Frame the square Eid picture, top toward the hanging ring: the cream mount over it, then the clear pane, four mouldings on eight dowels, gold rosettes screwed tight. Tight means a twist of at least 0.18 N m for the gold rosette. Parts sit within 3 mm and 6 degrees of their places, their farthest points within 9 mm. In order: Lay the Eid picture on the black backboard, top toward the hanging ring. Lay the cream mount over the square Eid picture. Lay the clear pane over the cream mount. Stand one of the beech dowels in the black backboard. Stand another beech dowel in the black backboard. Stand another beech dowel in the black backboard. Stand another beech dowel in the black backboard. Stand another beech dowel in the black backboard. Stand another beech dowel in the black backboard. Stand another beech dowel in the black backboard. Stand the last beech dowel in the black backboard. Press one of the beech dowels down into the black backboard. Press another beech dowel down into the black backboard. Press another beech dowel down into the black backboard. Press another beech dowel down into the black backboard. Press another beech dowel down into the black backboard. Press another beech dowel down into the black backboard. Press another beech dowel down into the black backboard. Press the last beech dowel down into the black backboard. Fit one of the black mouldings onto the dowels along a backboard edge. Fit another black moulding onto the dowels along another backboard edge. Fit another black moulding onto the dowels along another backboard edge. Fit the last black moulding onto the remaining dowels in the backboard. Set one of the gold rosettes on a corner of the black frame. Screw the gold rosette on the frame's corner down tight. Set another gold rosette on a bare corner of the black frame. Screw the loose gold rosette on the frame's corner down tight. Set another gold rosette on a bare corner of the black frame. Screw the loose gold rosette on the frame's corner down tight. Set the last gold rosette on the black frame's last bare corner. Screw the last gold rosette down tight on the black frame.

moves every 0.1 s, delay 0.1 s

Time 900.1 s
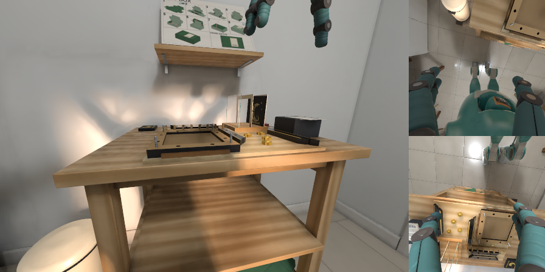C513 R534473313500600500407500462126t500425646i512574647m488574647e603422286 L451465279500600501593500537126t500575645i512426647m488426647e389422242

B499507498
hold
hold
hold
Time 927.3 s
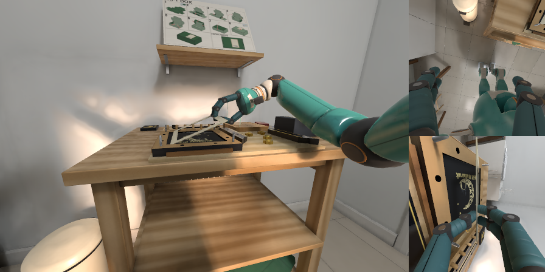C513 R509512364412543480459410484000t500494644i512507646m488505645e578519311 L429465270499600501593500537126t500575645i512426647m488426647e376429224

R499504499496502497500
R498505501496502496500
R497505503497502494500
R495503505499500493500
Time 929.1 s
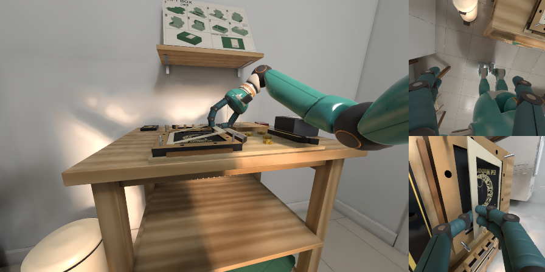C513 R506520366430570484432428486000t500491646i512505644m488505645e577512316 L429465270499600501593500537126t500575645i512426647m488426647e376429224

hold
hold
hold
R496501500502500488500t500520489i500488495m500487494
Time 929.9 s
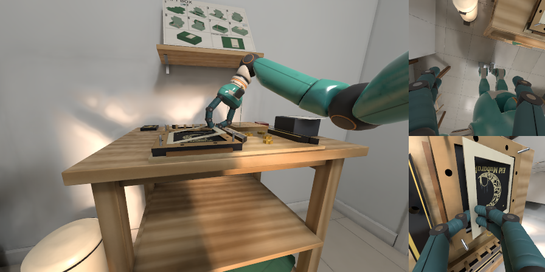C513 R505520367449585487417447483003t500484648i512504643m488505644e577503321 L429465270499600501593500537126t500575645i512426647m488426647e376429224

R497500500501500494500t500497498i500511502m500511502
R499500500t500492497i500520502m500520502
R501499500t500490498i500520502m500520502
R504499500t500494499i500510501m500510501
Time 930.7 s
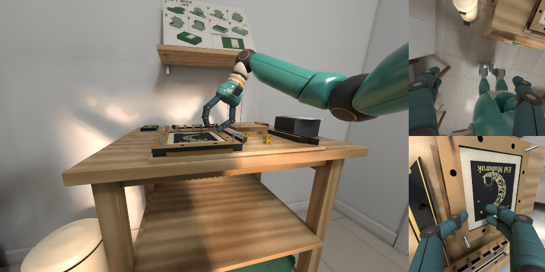C513 R507520367455589488413454482031t500476645i512524646m488524646e577498322 L429466270499600501593500537126t500575645i512426647m488426647e376429224

R510487502500500504500e514488500
R511485502500500504500e514489498
R512485502500501504500
R513485502500501505500
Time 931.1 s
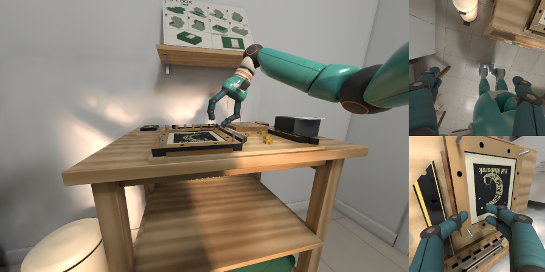C513 R511514368451586488415450482030t500476645i512523646m488523646e582495322 L429465270499600501593500537126t500575645i512426647m488426647e376429224

R513487502500501505500
R508492501
hold
hold
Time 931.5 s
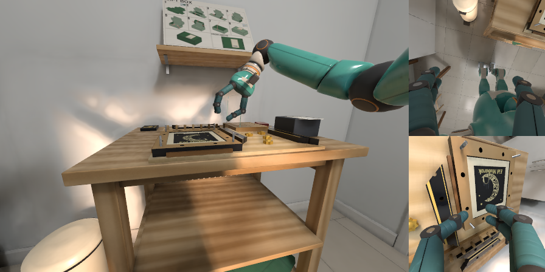C513 R516510368446584489418445483030t500476645i512523646m488523646e586493320 L429466270499600501593500537126t500575645i512426647m488426647e376429224

hold
R500500502506498500500t500503500i500497500m500497500
R499500504513496500500t500508498i500494499m500494499
R498499506521494500500t500502500i500498500m500497500
R497499507528492500500t500509497i500493498m500493498
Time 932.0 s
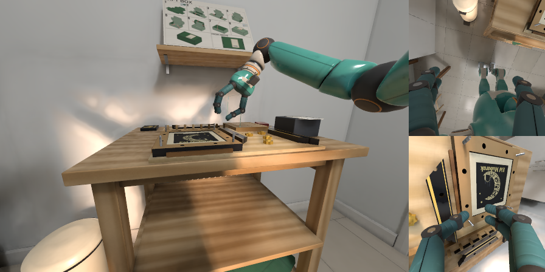C513 R515510369447585495419447476025t500479645i512521646m488521646e587494320 L429466270499600501593500537126t500575645i512426647m488426647e376429224

R497499508533490500500t500518493i500486495m500485495
R498500509535489500500t500498501i500501501m500501501
R497500510536489500500
R497500510537489500500m500509503
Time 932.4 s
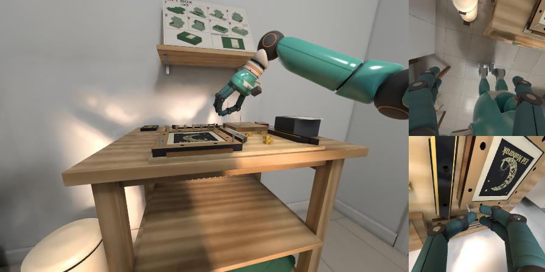C513 R514509374445579526425467443003t500491641i512512644m488511644e595497314 L429466270500600501593500537126t500575645i512426647m488426647e376429224

R498500510537489500500
R501500510537491501500
R507500508536497503500
R516499505534505506500e513542460
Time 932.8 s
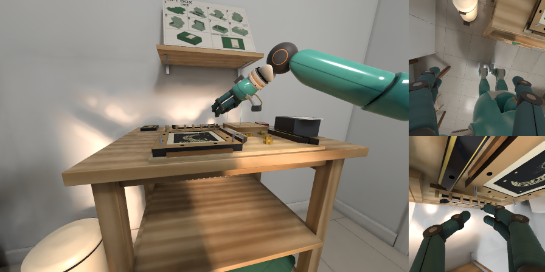C513 R513508379438556556436506423023t500480645i512520647m488520647e604505304 L429466270500600501593500537126t500575645i512426647m488426647e376429224

R529496498526515511500e499558452
R540494493517525516500e482568446
R546493491509531519500e464566449
R545493493504531520500e451556459
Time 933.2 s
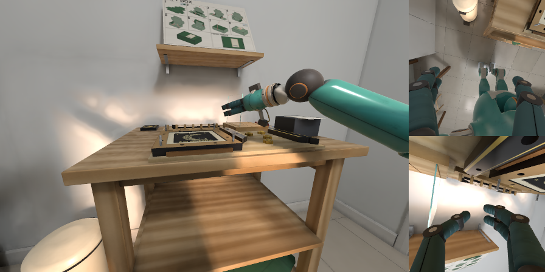C513 R525505379448520583420523444023t500479645i512520647m488520647e604527285 L429465270500600501593500537126t500575645i512426647m488426647e376429224

R534496504502525517500
R519500517502517512500
R506502521502509507500
R499502518
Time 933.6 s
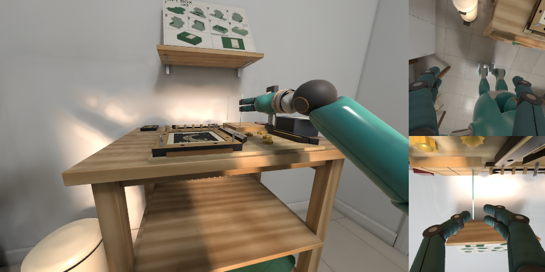C513 R540503380478506597403504477023t500479645i512520647m488520647e586544274 L429465270499600501593500537126t500575645i512426647m488426647e376429224

R497502510
hold
hold
R500500500
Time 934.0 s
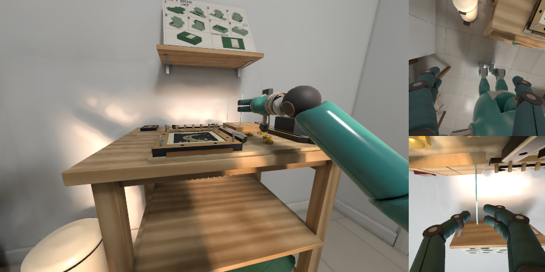C513 R540503385480504598402502480023t500479645i512520647m488520647e582545276 L429466270499600501593500537126t500575645i512426647m488426647e376429224

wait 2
R499500507501500500500t500504500i500495500m500495500
R498500515
R496500521t500504500m500495500
R495499523t500507498i500494498m500494498
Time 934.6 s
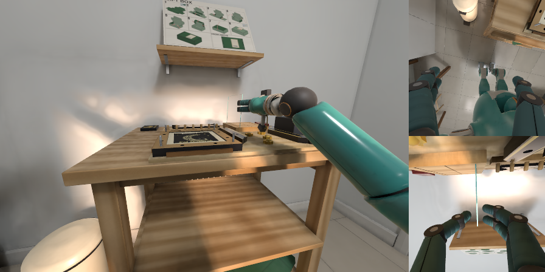C513 R539503388480503598402502480018t500482645i512517647m488517647e581544278 L429465270499600501593500537126t500575645i512426647m488426647e376429224

R496499521t500501500i500499500m500499500
R497500517t500507498i500494498m500494498
R498501509t500498501i500501501m500501501
hold
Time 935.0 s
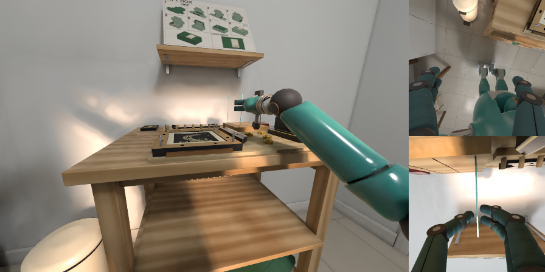C513 R538503397480503598402502480009t500486644i512513646m488513646e579541285 L429466270499600501593500537126t500575645i512426647m488426647e376429224

Ri500503501m500503501
hold
Rt500503500i500496500m500496500
Rt500504500i500495500m500495500
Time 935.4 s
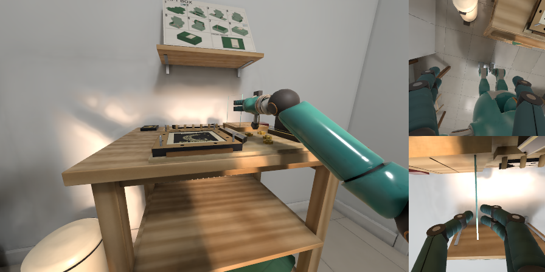C513 R537503398480503598402502480012t500485645i512514647m488514647e579541286 L429465270499600501593500537126t500575645i512426647m488426647e376429224

Rt500504500i500495500m500495500
Rt500504500i500495500m500495500
Rt500504500i500495500m500495500
Rt500504500i500495500m500495500
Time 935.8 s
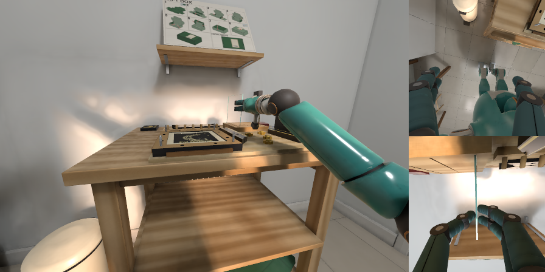C513 R538503398480503598402502480002t500490645i512508647m488508647e579541286 L429466270499600501593500537126t500575645i512426647m488426647e376429224

Rt500505498i500495498m500495498
Rt500519489i500485492m500485492
Rt500531479i500475485m500476485
Rt500533476i500473483m500474484
R500498500t500533476i500473483m500474484
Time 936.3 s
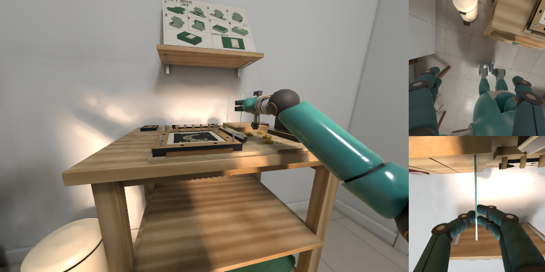C513 R537503398480503598402502480000t500492644i512506646m488505646e579541286 L429466270499600501593500537126t500575645i512426647m488426647e376429224

R500491500t500532477
R500483500500500502500
R501478500500498507500e499495509
R501478500499495513500e500496508
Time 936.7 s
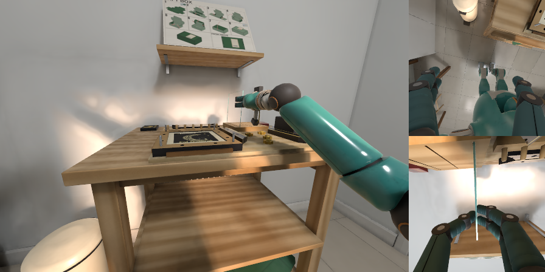C513 R538499398479503598402499479000t500492644i512505646m488505646e579540287 L429465270499600501593500537126t500575645i512426647m488426647e376429224

R501487500497493521500
R501495499496491527500
R499498497494490529500
R496498495492490529500
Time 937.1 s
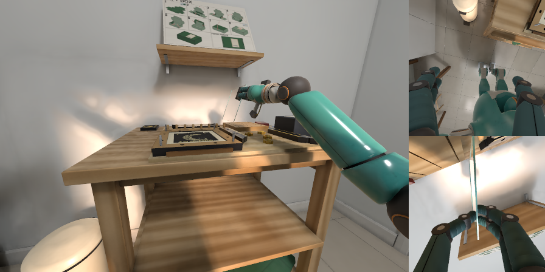C513 R538494398468499595411466469000t500493644i512506646m488505646e579539289 L429465270500600501593500537126t500575645i512426647m488426647e376429224

R492497491488490527500
R488497486485489525500
R485496482483488523500e492501502
R483496480481488522500m500472483
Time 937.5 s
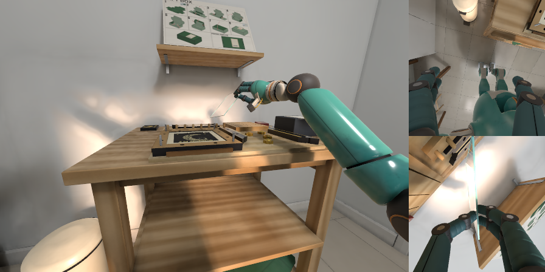C513 R533492393453502588438429468000t500493644i512506646m488506646e579540288 L429465270499600501593500537126t500575645i512426647m488426647e376429224

R482496480480486520500
R482497480480484517500
R481499480480481514500
R481501481482477510500e505489513
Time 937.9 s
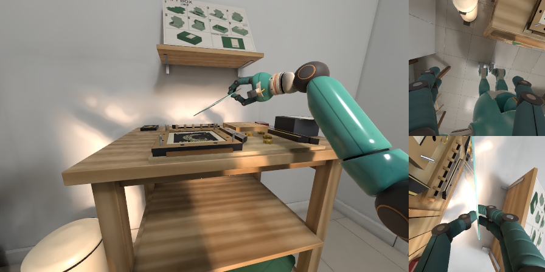C513 R525492384433511574467407484000t500493643i512506646m488506646e577539290 L429465270499600501593500537126t500575645i512426647m488426647e376429224

R481503483485473506500e505485517
R482504485488471503500e504482521
R483504486491470500500e501478525
R484505487492469498500e496476527
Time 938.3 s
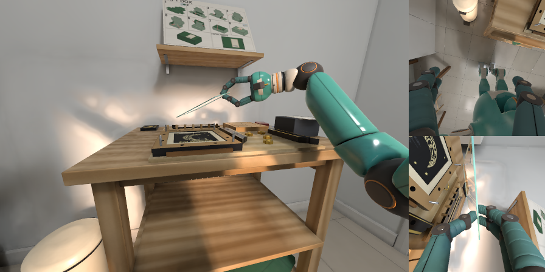C513 R516494376409518538478403495000t500493643i512506646m488506646e579533297 L429465270499600501593500537126t500575645i512426647m488426647e376429224

R483505488493469498500t500531479m500472482
R484505489493471498500
R487504491494476498500
R491503494496483499500
